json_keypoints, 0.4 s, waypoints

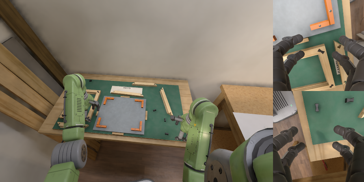R 344 -295 107, 11 5 -99, 93 -37 8, 67, tips 18 -46 147, 18 37 147, -18 37 147, -18 -37 147. L 542 192 96, -8 -5 -100, -85 53 4, 68, tips 18 46 147, 18 -37 147, -18 -37 147, -18 37 147. Base. Head -10 49. Camera 110 -13 764, 64 -11 -76, -17 -99 0
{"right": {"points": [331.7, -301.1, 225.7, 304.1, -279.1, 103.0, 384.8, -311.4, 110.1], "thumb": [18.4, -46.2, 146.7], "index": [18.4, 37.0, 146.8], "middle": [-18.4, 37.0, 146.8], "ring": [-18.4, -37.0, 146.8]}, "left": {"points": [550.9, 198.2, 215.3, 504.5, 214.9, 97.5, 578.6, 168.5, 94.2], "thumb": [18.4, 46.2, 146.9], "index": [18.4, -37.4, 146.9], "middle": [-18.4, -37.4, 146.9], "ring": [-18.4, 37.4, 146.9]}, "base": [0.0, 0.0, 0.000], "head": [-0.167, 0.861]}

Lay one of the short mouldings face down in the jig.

{"right": {"points": [331.3, -301.2, 225.8, 311.9, -282.4, 103.8, 376.6, -308.4, 109.5], "thumb": [18.4, -38.7, 146.7], "index": [18.4, 28.6, 145.9], "middle": [-18.4, 28.6, 145.9], "ring": [-18.4, -28.2, 145.9]}, "left": {"points": [554.3, 216.0, 212.2, 518.3, 251.2, 97.8, 552.3, 190.5, 89.8], "thumb": [18.4, 38.4, 146.0], "index": [18.4, -28.6, 145.9], "middle": [-18.4, -28.6, 145.9], "ring": [-18.4, 28.6, 145.9]}, "base": [0.2, 0.0, 0.000]}
